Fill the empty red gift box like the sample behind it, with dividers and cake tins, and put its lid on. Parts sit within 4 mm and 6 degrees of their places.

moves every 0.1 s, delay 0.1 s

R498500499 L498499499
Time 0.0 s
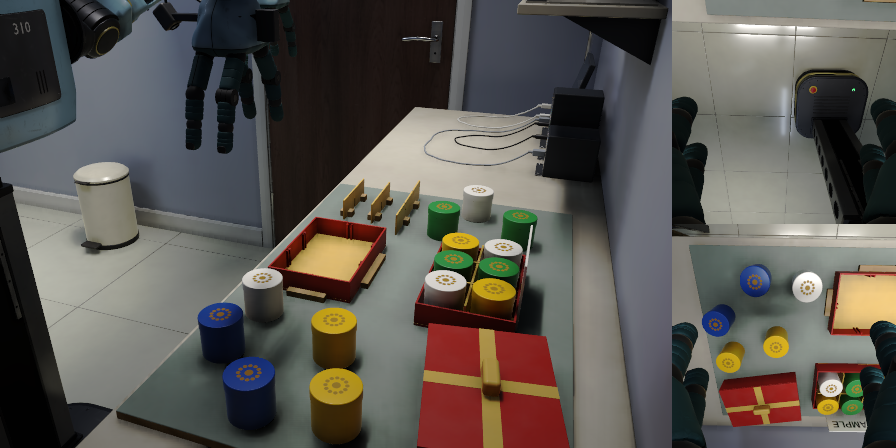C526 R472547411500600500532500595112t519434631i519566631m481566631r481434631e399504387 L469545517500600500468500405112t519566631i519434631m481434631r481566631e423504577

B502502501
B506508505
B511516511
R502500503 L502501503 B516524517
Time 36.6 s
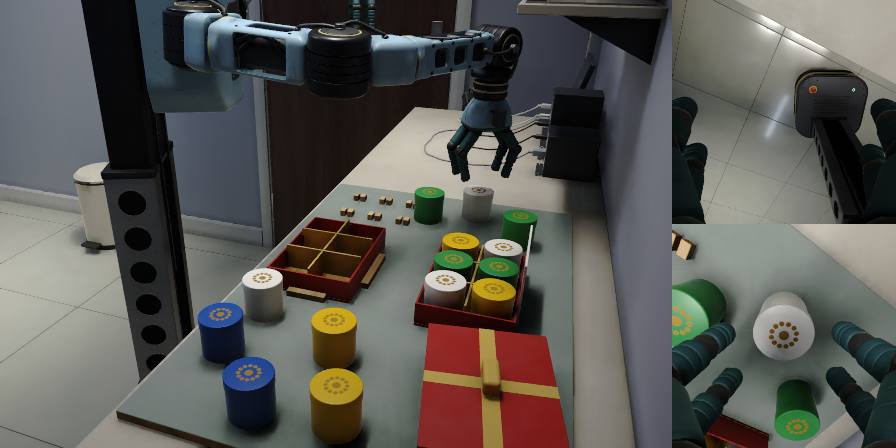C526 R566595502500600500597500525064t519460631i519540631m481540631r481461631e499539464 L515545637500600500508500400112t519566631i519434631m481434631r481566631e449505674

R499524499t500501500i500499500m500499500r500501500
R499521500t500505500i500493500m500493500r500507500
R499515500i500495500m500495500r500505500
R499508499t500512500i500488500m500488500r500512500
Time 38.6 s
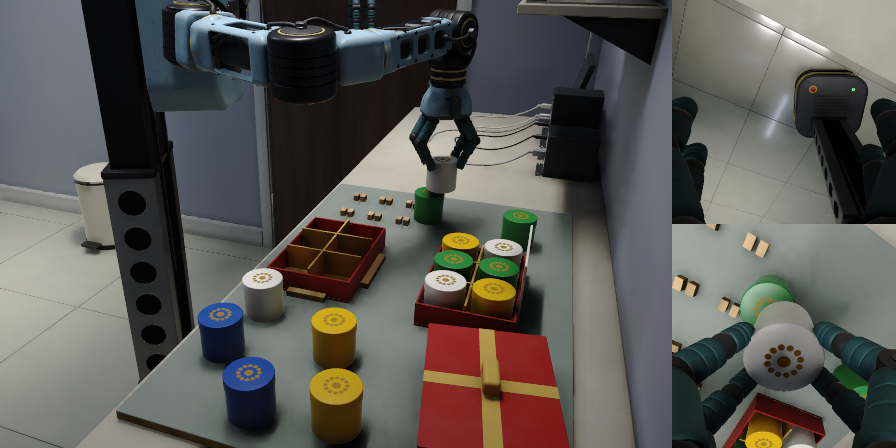C526 R544587496501600500599499515037t519474630i519527631m481526631r481473631e487537448 L514545637500600500508500400112t519566631i519434631m481434631r481566631e449505674

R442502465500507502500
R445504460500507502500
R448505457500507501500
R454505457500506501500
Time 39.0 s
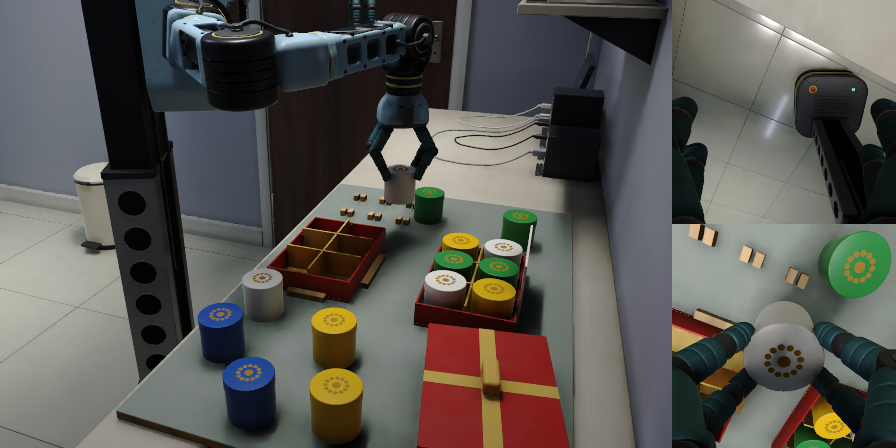C526 R527588485501600500600499508037t519474630i519527631m481526631r481473631e469536435 L515545637500600500508500400112t519566631i519434631m481434631r481566631e449505674

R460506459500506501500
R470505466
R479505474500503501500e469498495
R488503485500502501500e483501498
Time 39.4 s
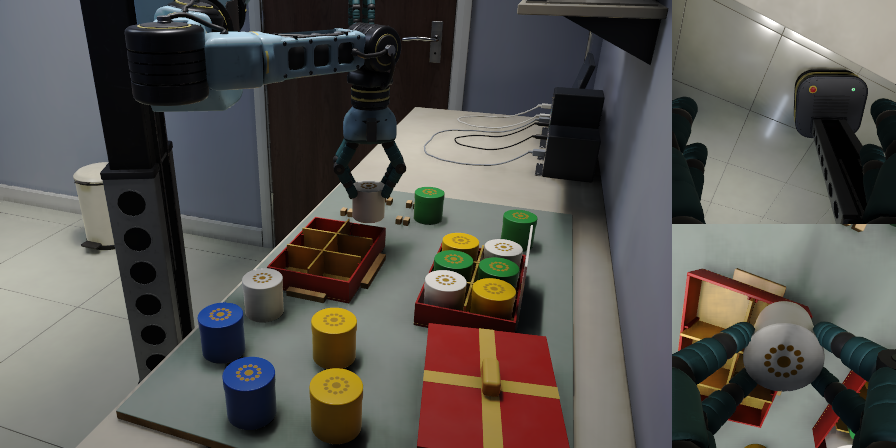C526 R512590469501600500600499501037t519474630i519527631m481526631r481473631e448533429 L514545637500600500508500400112t519566631i519434631m481434631r481566631e449505674

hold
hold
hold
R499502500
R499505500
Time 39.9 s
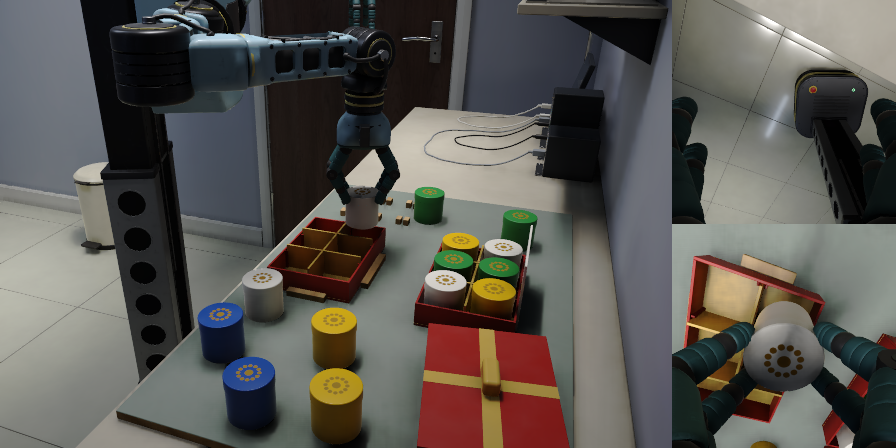C526 R510591467500600500600500499037t519474630i519527631m481526631r481473631e444533428 L515545637500600500508500400112t519566631i519434631m481434631r481566631e449505674

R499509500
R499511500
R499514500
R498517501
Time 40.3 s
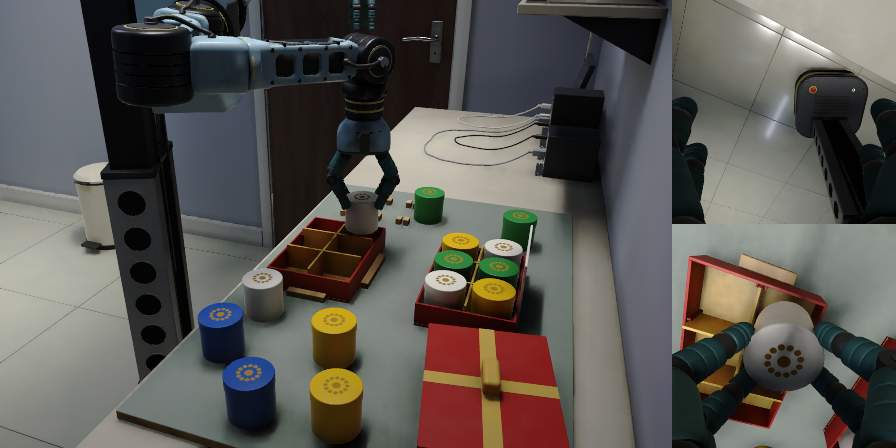C526 R510594466500600500600500499037t519474630i519527631m481526631r481473631e444534428 L515545637500600500508500400112t519566631i519434631m481434631r481566631e449505674

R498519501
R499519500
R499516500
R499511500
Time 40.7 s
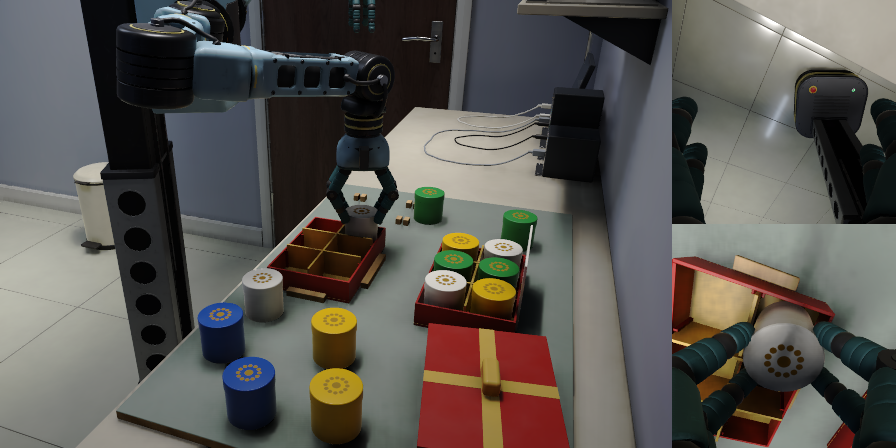C526 R510600467500600500600500499037t519474630i519527631m481526631r481473631e445534428 L515545637500600500508500400112t519566631i519434631m481434631r481566631e449505674

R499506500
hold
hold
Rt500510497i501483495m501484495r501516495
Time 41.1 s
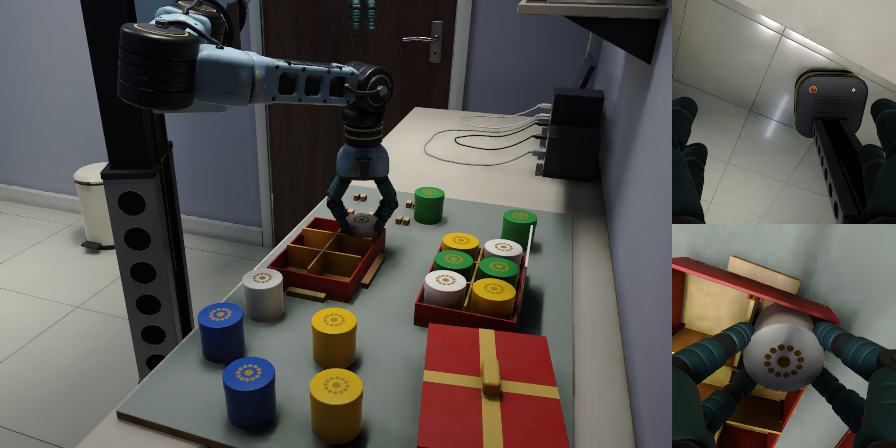C526 R510603467500600500600500499037t519474630i519527631m481526631r481473631e445534428 L514545637500600500508500400112t519566631i519434631m481434631r481566631e449505674

R499499500t500503499i500494499m500494499r500506499
R499498500t500499500i500501500m500501500r500499500
R499496500t500497500i500503500m500503500r500497500
R499489500t500496500i500504500m500504500r500496500
R502482501
R518480502m500503500
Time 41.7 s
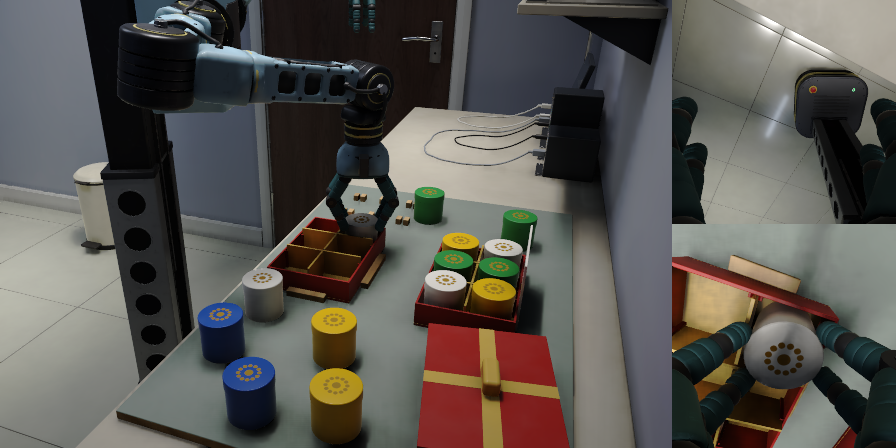C526 R510602467500600500600500499043t519471630i519530631m481529631r481470631e445534428 L515545637500600500508500400112t519566631i519434631m481434631r481566631e449505674

R536484504t500498500i500502500r500498500
R552489505m500502500
R560493506t499494501i500506500m500506500r500494500e554507513
R562495506t499492501i500508500m500508500r500492500e556505519
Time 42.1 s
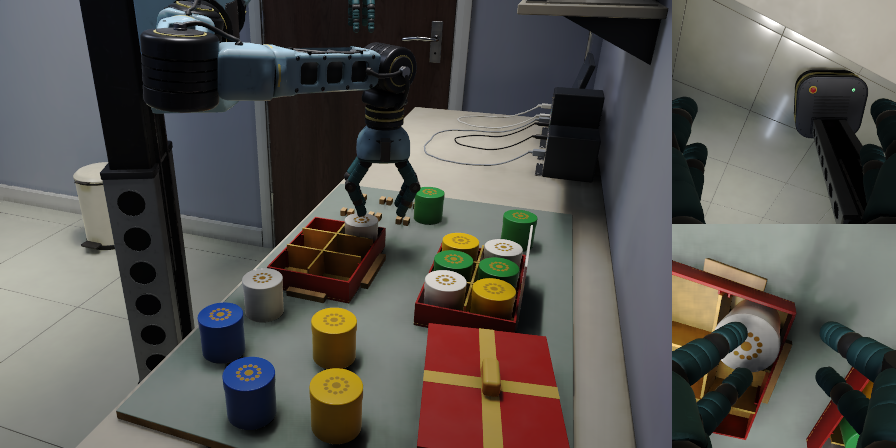C526 R520596467499600500600501499048t519468630i519532631m481532631r481468631e454536430 L514545637500600500508500400112t519566631i519434631m481434631r481566631e449505674

R562496506
R562496506t500496500
R563497507
R563497507
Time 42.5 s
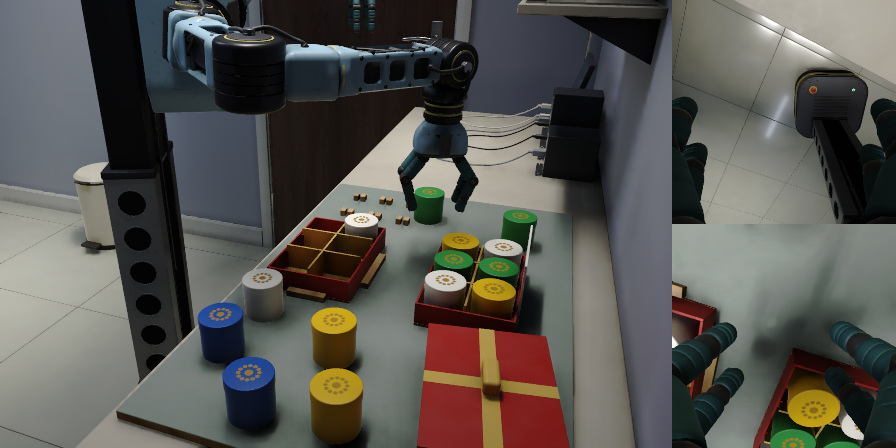C526 R543595469499600501600501499063t518460631i519539631m481539631r481461631e474538437 L515545637500600500508500400112t519566631i519434631m481434631r481566631e449505674

R562497506
R558497506
R552497505
R540497504
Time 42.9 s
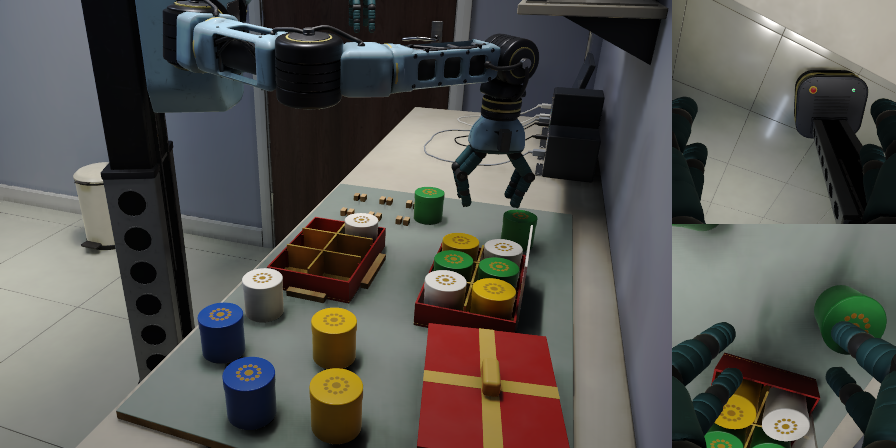C526 R565594471498600501600502499064t519460631i519540631m481539631r481461631e491539452 L515545637500600500508500400112t519566631i519434631m481434631r481566631e449505674

R529497503
R516498501
R506499500499499499500
hold
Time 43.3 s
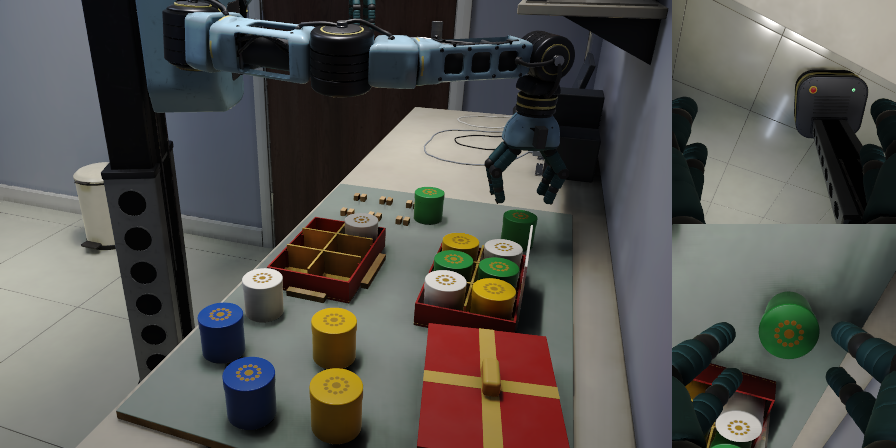C526 R577593473499600501600501499064t519460631i519540631m481539631r481460631e501538466 L515545637500600500508500400112t519566631i519434631m481434631r481566631e449505674

R499500499
hold
hold
R498507501
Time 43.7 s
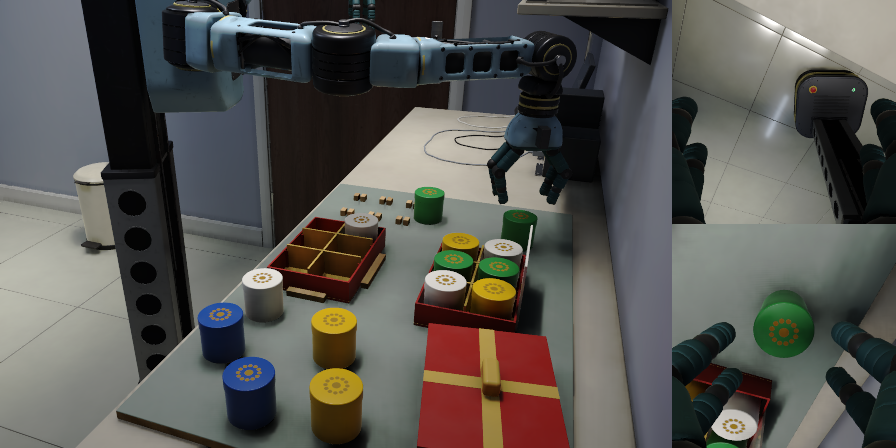C526 R578593473499600500600501500064t519460631i519540631m481539631r481460631e501538467 L515545637500600500508500400112t519566631i519434631m481434631r481566631e449505674

R498515501
R498522500
R499524500t500504500i500497500m500497500r500503500
R498520500i500493500m500493500r500507500
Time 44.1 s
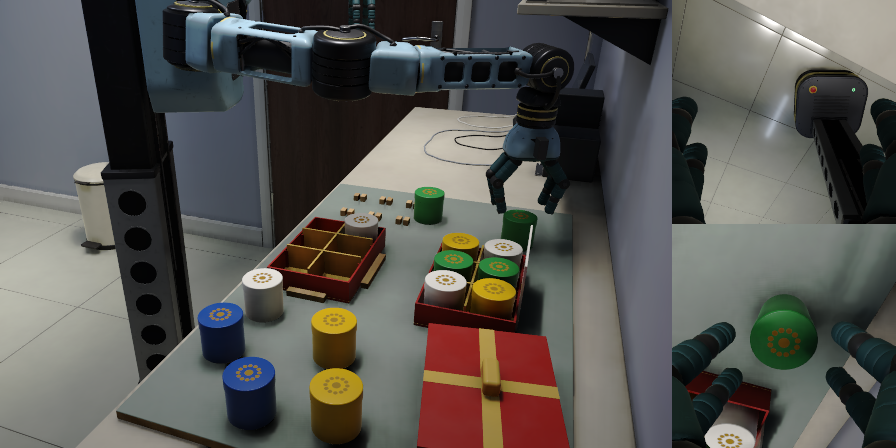C526 R578599473499600500600501500064t519460631i519540631m481539631r481461631e501540467 L515545637500600500508500400112t519566631i519434631m481434631r481566631e449505674

R498515500t500504500i500495500m500495500r500505500
R498508500t500512500i500488500m500488500r500512500
R498504500t500512500i500488500m500488500r500512500
Rt500509500i500493500m500493500r500507500
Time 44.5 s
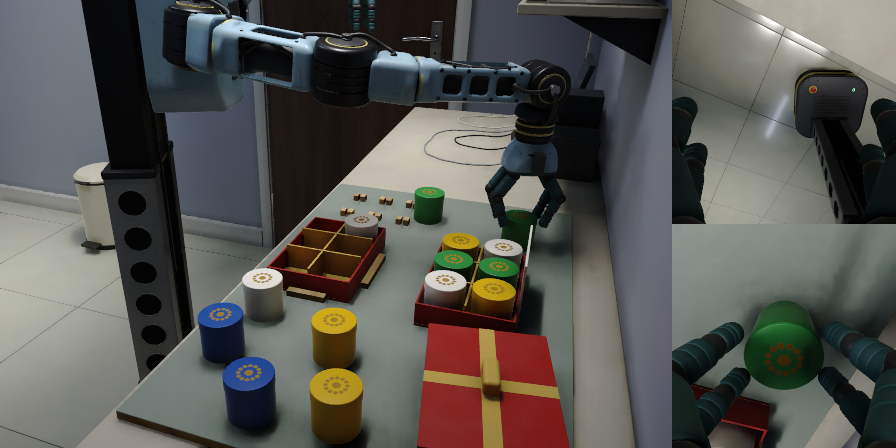C526 R578604473499600500600501500047t519469631i519531631m481531631r481469631e501543468 L515545637500600500508500400112t519566631i519434631m481434631r481566631e449505674

R499500500t500504499i500492499m500492499r500508499
Rt500509497i500484496m500484496r500516496e501496503
Rt500514495i500476492m500476492r500524492
hold
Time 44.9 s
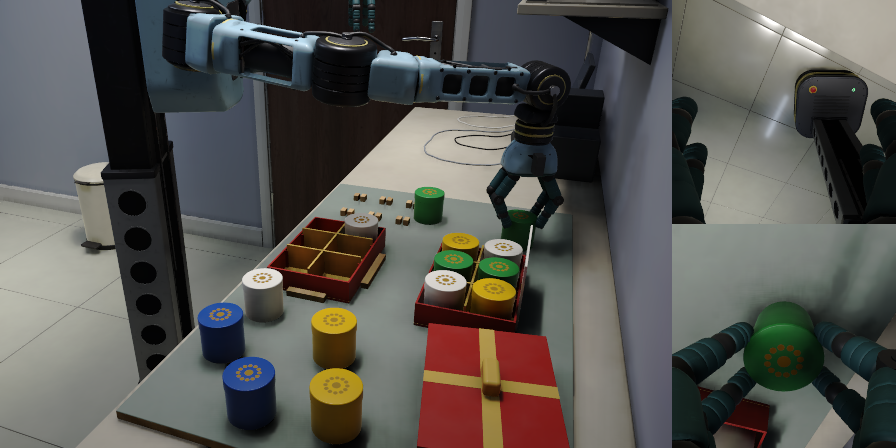C526 R578604473499600500600501500039t519473631i519528631m481527631r481472631e501543468 L515545637500600500508500400112t519566631i519434631m481434631r481566631e449505674

hold
Rr500522493
R497498500
R495491499
R490482497
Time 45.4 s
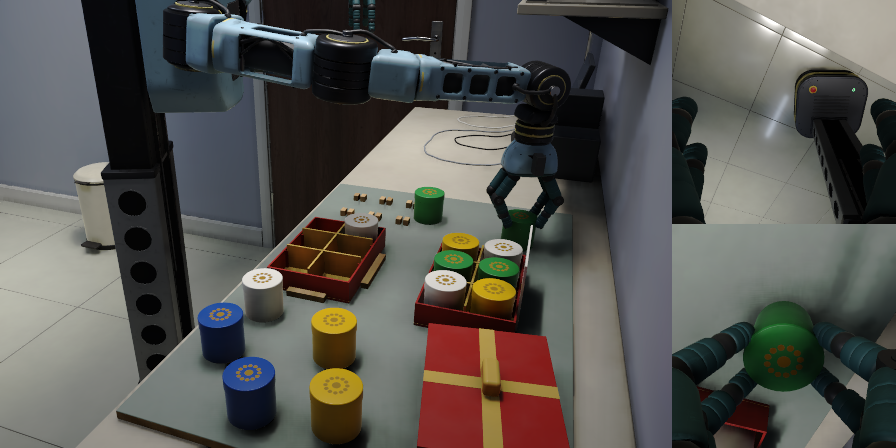C526 R578604473499600500600501500037t519474630i519527631m481526631r481473631e501542468 L515545637500600500508500400112t519566631i519434631m481434631r481566631e449505674

R476475493
R461472489
R451469486
R446469484
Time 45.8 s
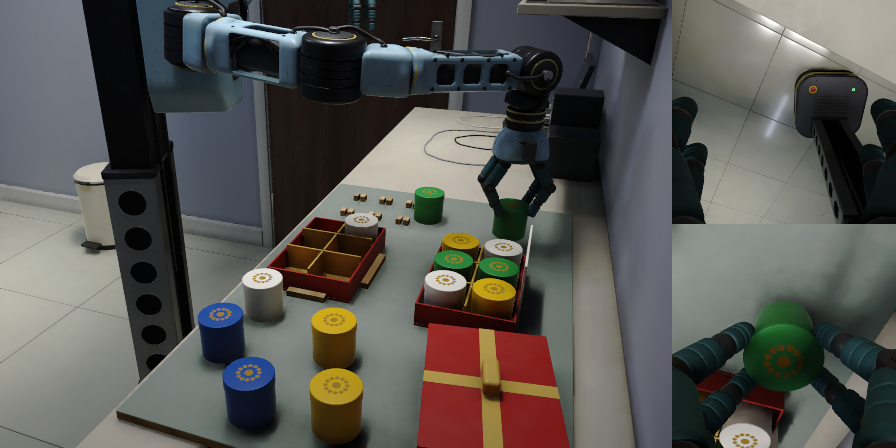C526 R571597471500600500600500500037t519474630i519527631m481526631r481473631e495539457 L515545637500600500508500400112t519566631i519434631m481434631r481566631e449505674

R444472484
R442478484
R440486484
R438493482
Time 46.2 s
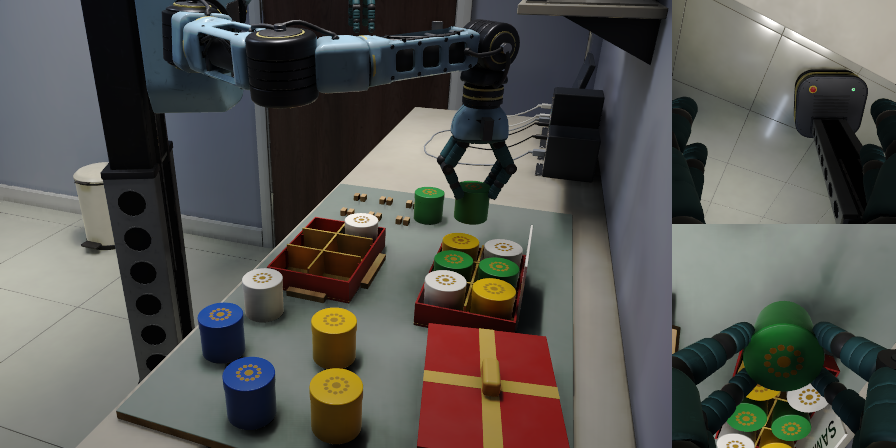C526 R552587465501600500600499500037t519474630i519527631m481526631r481473631e479537441 L515545637500600500508500400112t519566631i519434631m481434631r481566631e449505674

R438498482
R438499482
R438500482
R438500483
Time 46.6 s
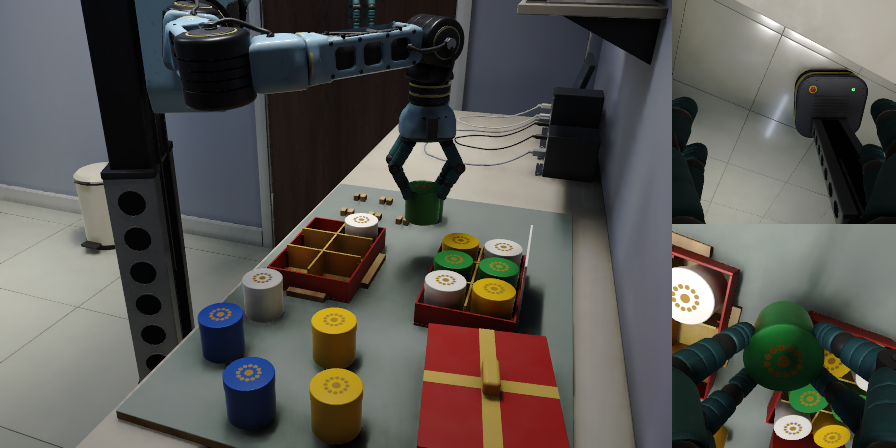C526 R531586459501600500600499500037t519474630i519527631m481526631r481473631e459535431 L515545637500600500508500400112t519566631i519434631m481434631r481566631e449505674

R443502485e443494493
R450506486e449496498
R463511490e462499500
R476513494
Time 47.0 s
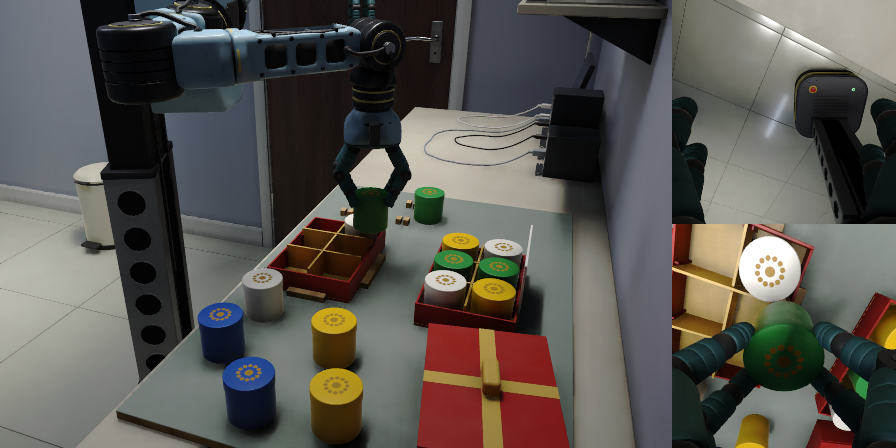C526 R510587453501600500600499500037t519474630i519527631m481526631r481473631e438533428 L514545637500600500508500400112t519566631i519434631m481434631r481566631e449505674

R488510497
R495505499
hold
hold
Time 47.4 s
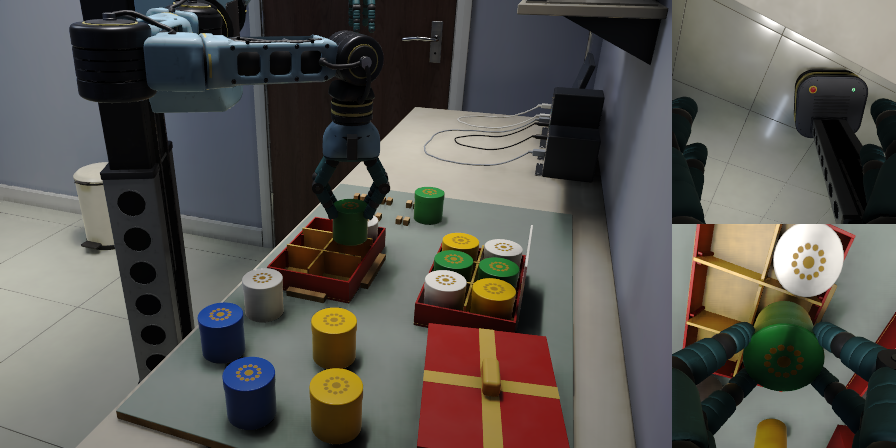C526 R505591452500600500600500500037t519474630i519527631m481526631r481473631e432532428 L515545637500600500508500400112t519566631i519434631m481434631r481566631e449505674

hold
R498502500
R499505500500501500500
R499509500
R499511500t499512498i501478493m501478493r501522493
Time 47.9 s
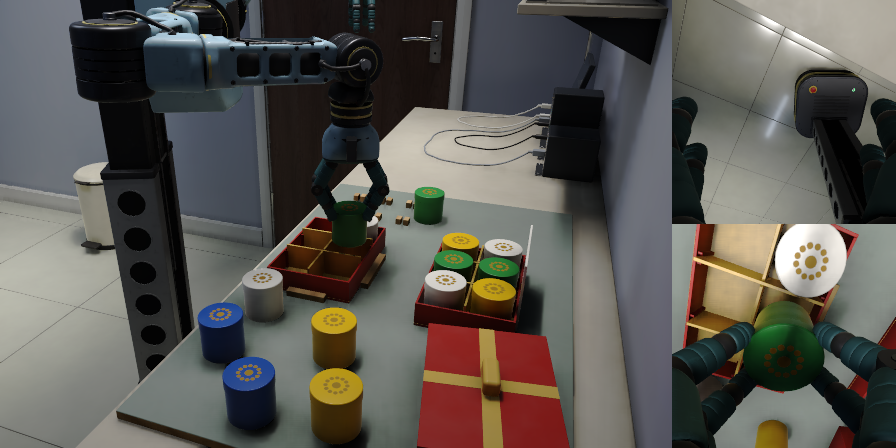C526 R504592452499600500600501500037t519474630i519527631m481526631r481473631e432532428 L515545637500600500508500400112t519566631i519434631m481434631r481566631e449505674

R499514500
R498517500
R499519500
R498519501
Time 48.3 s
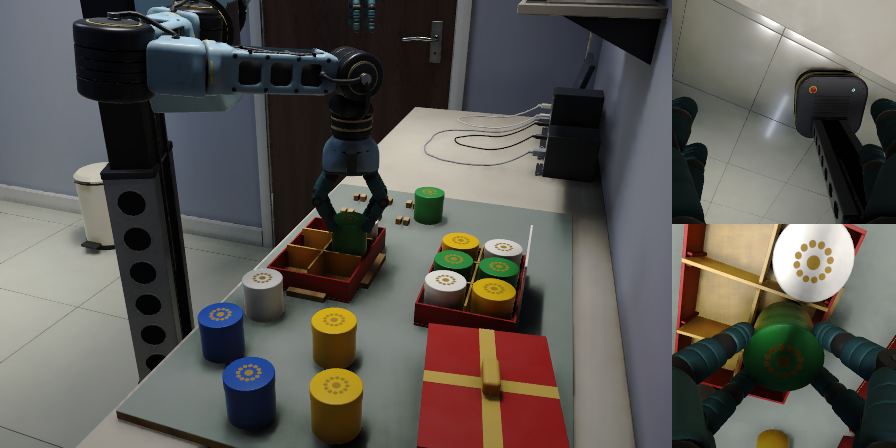C526 R504597452499600500600501499037t519473631i519526631m481526631r481473631e432532428 L515545637500600500508500400112t519566631i519434631m481434631r481566631e449505674

R499516501
R499511501
R499506500
hold
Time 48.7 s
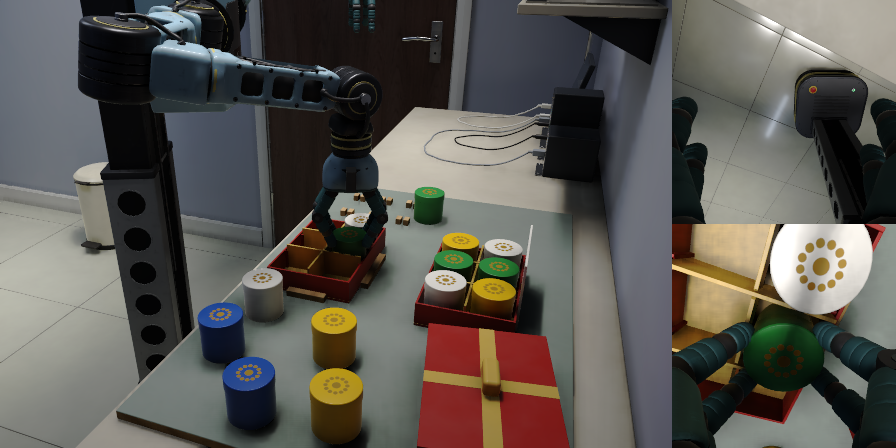C526 R504603452499600500600501499037t519473631i519526631m481526631r481473631e434532428 L515545637500600500508500400112t519566631i519434631m481434631r481566631e449505674

hold
R499500500
hold
Rt500509498i501483495m501483495r501517495
R499499500t500503500i500494499m500494499r500506499
Rt500499500i500501500m500501500r500499500
R499498500t500497500i500503500m500503500r500497500
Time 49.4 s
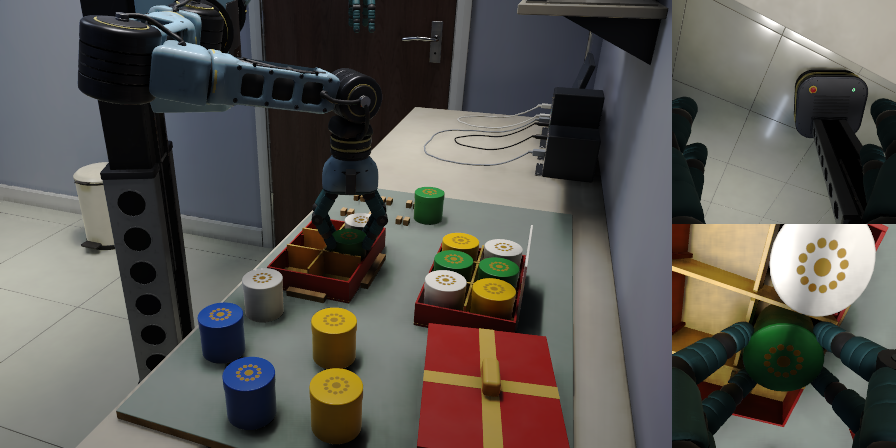C526 R504603452499600500600501499039t519473631i519527631m481527631r481472631e434532428 L515545637500600500508500400112t519566631i519434631m481434631r481566631e449505674

R499496500t500495500i500505500m500505500r500495500
R499489500
R499483497r500498500
R497481483m500502500r500499500
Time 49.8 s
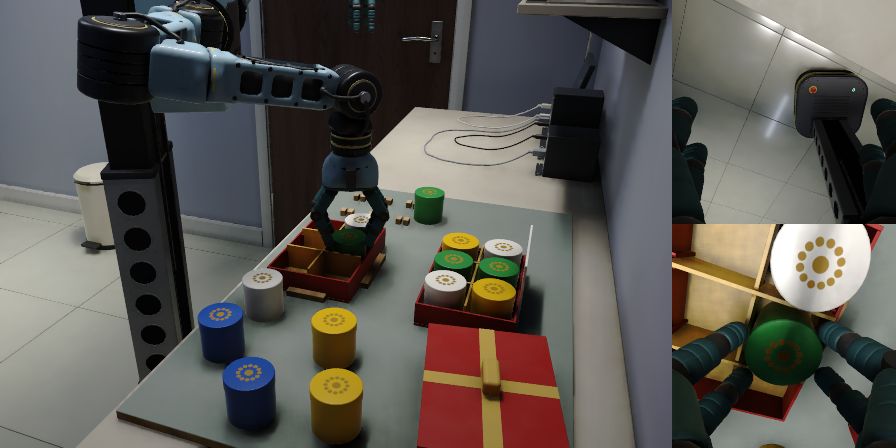C526 R504601451499600500600501499048t519468631i519531631m481531631r481468631e433532428 L515545637500600500508500400112t519566631i519434631m481434631r481566631e449505674

R495483465i500501500e486500502
R493488449r500499500e482502502
R493492441t500494500i500506500m500506500r500494500
R493495438t500492500i500508500m500508500r500492500
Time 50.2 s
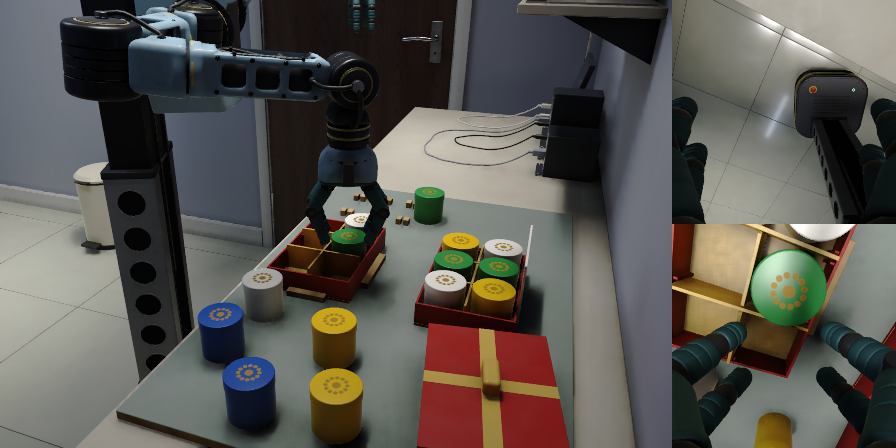C526 R503596441499600500600501499049t519468631i519532631m481532631r481468631e428532429 L515545637500600500508500400112t519566631i519434631m481434631r481566631e449505674

R492497437
R492496437
R492496438
R493496442
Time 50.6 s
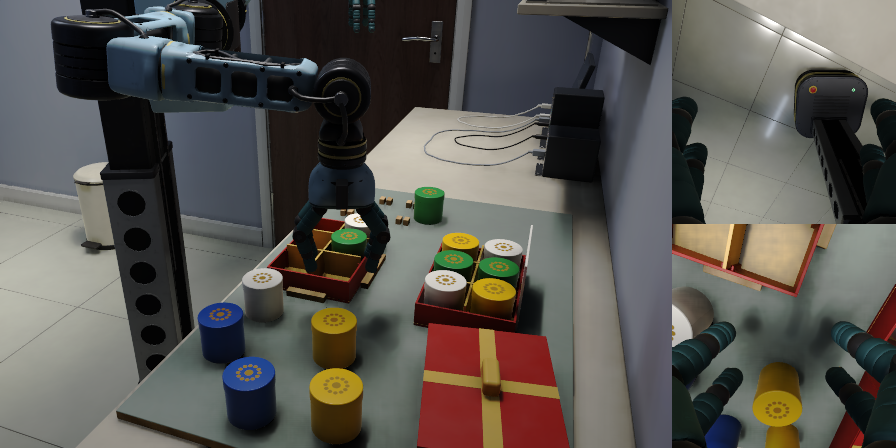C526 R501594416499600501600501499064t519460631i519540631m481539631r481461631e426532429 L515545637500600500508500400112t519566631i519434631m481434631r481566631e449505674

R494497448
R495498460
R496498471
R497498484
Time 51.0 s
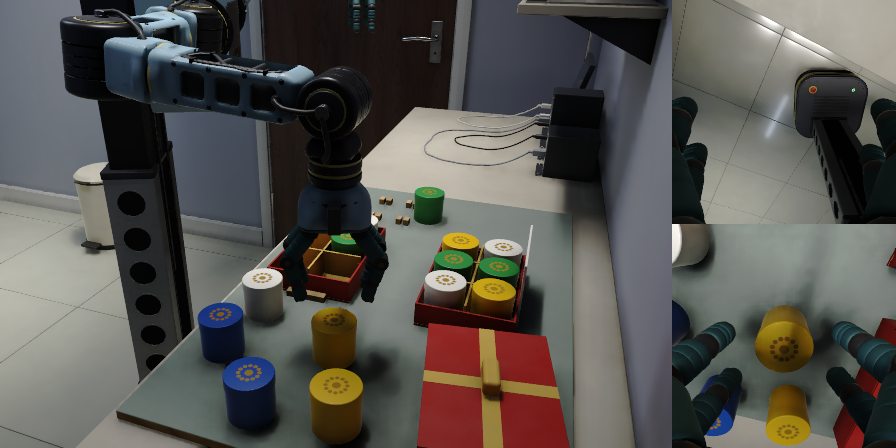C526 R499593399499600501600501499064t519460631i519540631m481540631r481460631e429532429 L515545636500600500508500400112t519566631i519434631m481434631r481566631e449505674

hold
R499499499499499500500
hold
hold
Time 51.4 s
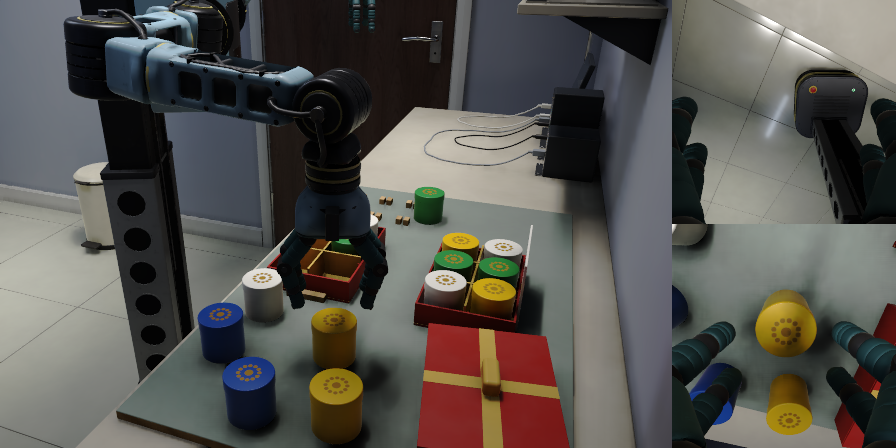C526 R498593396499600500600501500064t519460631i519540631m481540631r481460631e430532429 L515545636500600500508500400112t519566631i519434631m481434631r481566631e449505674

R500507501
R500515501
R500522502e503505499
R499524502t500504500i500496500m500496500r500504500
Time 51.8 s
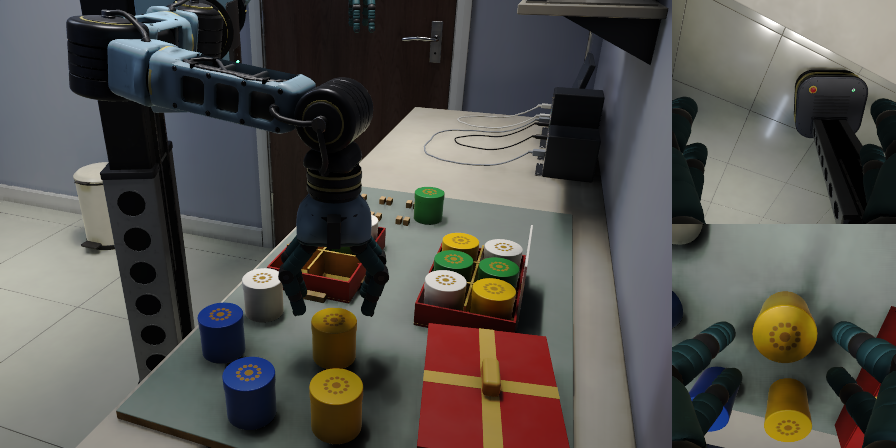C526 R499597396499600500600501500064t519460631i519540631m481540631r481460631e430532429 L515545636500600500508500400112t519566631i519434631m481434631r481566631e449505674

R499520501i500493500m500493500r500507500
R499514501t500504500i500495500m500495500r500505500
R499508501t500512500i500488500m500488500r500512500
Rt500512500i500488500m500488500r500512500
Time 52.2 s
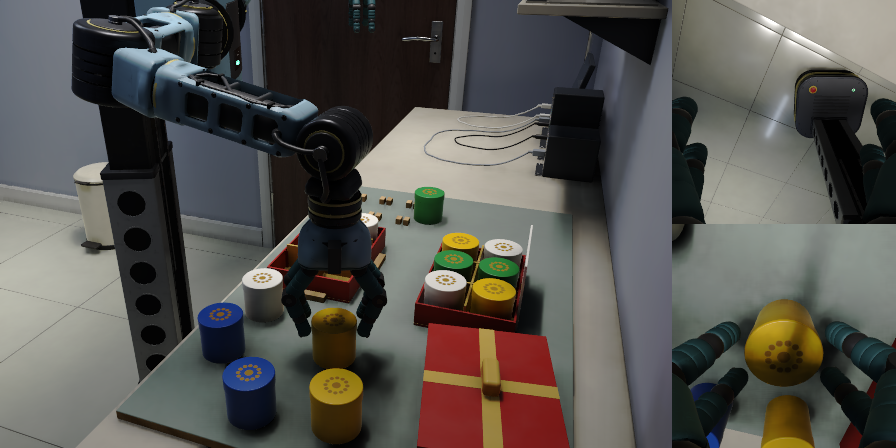C526 R499604396499600500600501500055t519464631i519535631m481535631r481465631e431533429 L515545636500600500508500400112t519566631i519434631m481434631r481566631e449505674

Rt500511500
Rt500503499i500493499m500493499r500507499
Rt500508497i500485496m500485496r500515496
Rt500514495i500477492m500477492r500523492
hold
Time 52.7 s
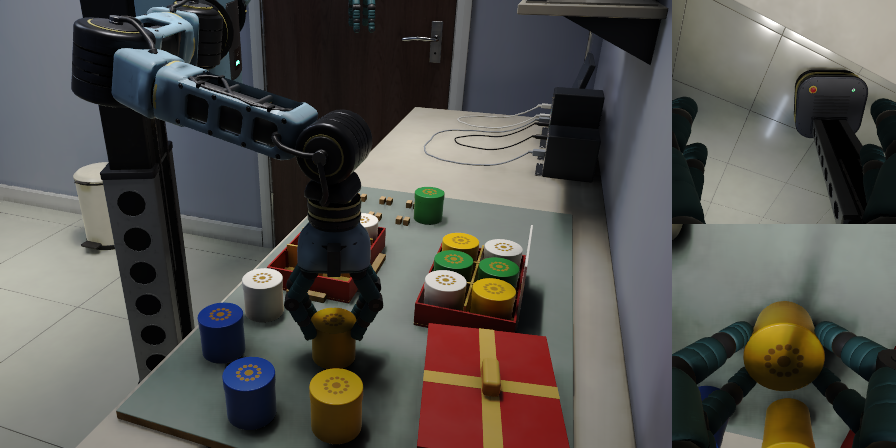C526 R499604396499600500600501500040t519472631i519528631m481528631r481472631e432533429 L515545636500600500508500400112t519566631i519434631m481434631r481566631e449505674

Rt499512497
hold
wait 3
R499491505
R499483510
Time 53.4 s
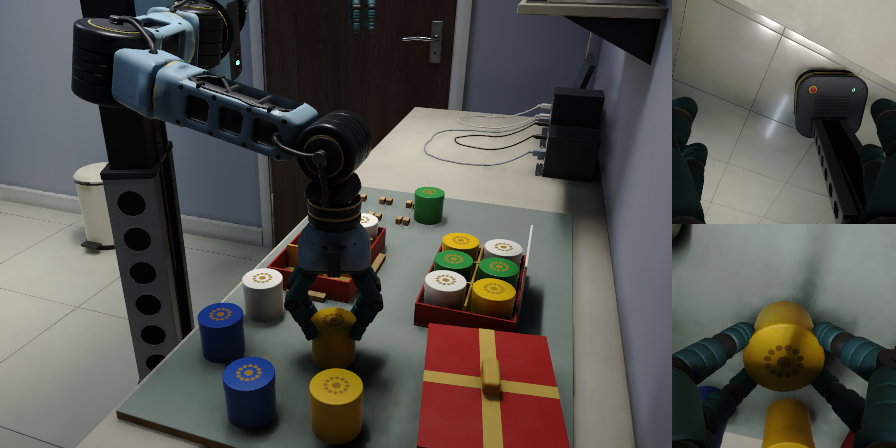C526 R499604396499600500600501500037t519474630i519526631m481526631r481474631e432533429 L515545636500600500508500400112t519566631i519434631m481434631r481566631e449505674

R499478523
R500478537
R499478548
R499478553
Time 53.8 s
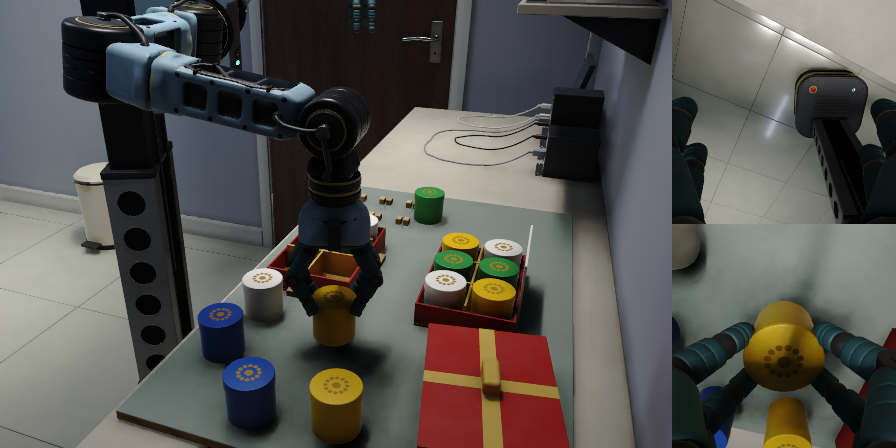C526 R499598403500600500600500500037t519474630i519526631m481526631r481474631e428532429 L515545636500600500508500400112t519566631i519434631m481434631r481566631e449505674

R499480556e489500502
R499483556e491501502
R499487553e495502501
R499491546
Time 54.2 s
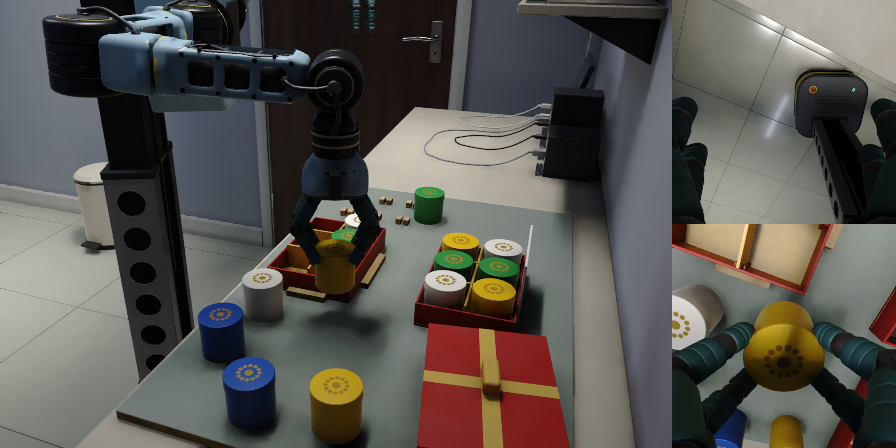C526 R499591422500600499600500500037t519474630i519526631m481526631r481474631e423531430 L515545636500600500508500400112t519566631i519434631m481434631r481566631e449505674

R499497536
R499503525501500500500
R499504514
hold
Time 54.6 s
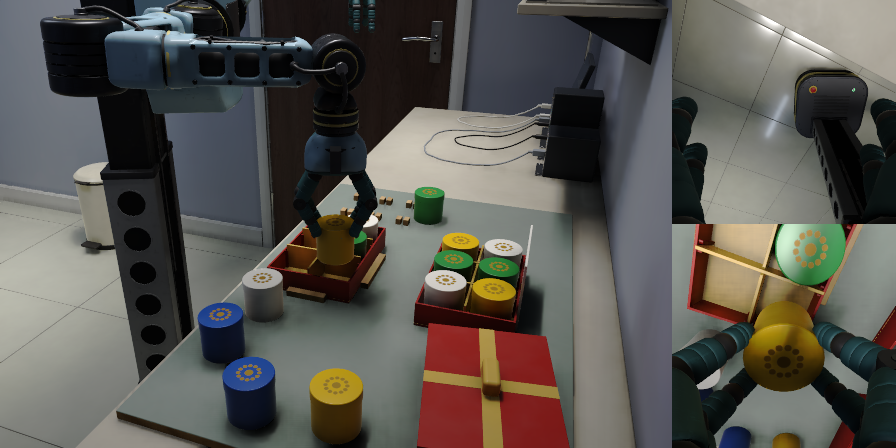C526 R499590436500600499600500500037t519474630i519526631m481526631r481474631e423531430 L515545637500600500508500400112t519566631i519434631m481434631r481566631e449505673

hold
hold
R499502501
R499506501499500500500
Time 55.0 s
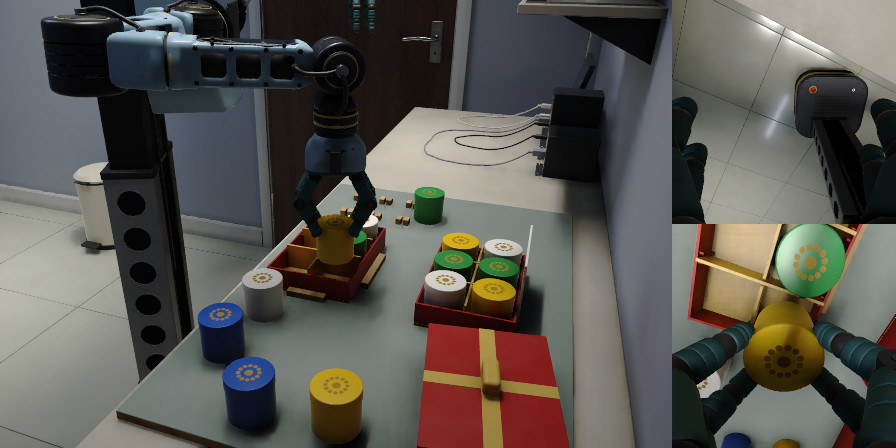C526 R499591437500600500600500500037t519474630i519526631m481526631r481474631e423531430 L515545636500600500508500400112t519566631i519434631m481434631r481566631e449505674

R499509501
R499511501
R498514501
R498517501
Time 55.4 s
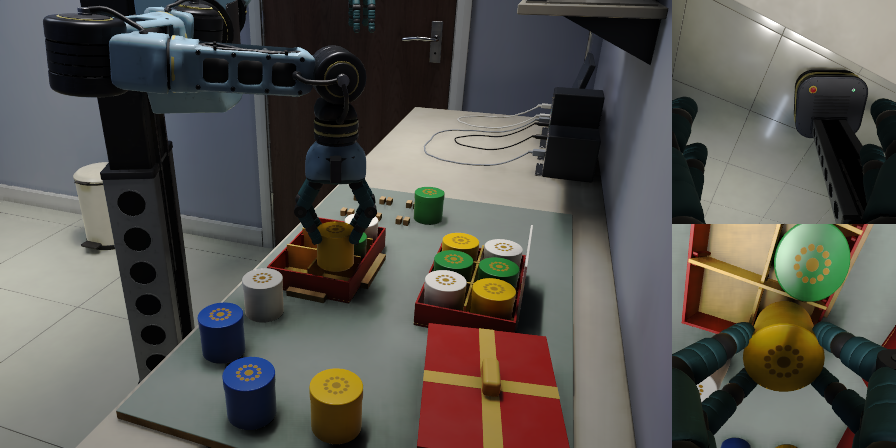C526 R499594437499600499600501500037t519474630i519526631m481526631r481474631e424531430 L515545637500600500508500400112t519566631i519434631m481434631r481566631e449505674

R498520500
R499520500
R499517500
R499512501
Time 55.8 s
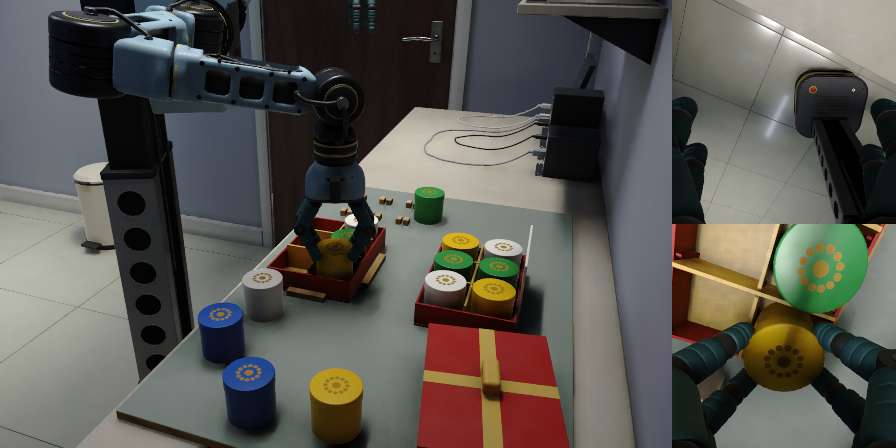C526 R499601437499600499600501500037t519474630i519526631m481526631r481474631e424531430 L515545637500600500508500400112t519566631i519434631m481434631r481566631e449505674

hold
hold
hold
hold
Rt500509498i500484495m500484495r500516495
